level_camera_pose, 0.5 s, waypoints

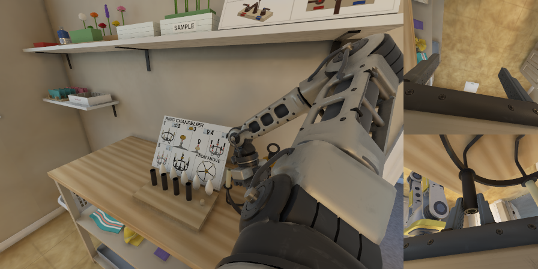R 174 382 353, 27 86 -43, 85 0 53, 24. L -347 58 17, 0 100 0, -47 0 -88, 110. Base. Head -62 24. Camera 1386, 0 41 91, 100 0 0
R544596338527586457585500553024 L413515254500600500453500412110 B500500500 E500500

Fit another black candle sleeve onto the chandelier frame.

R544591338527586457585500553040
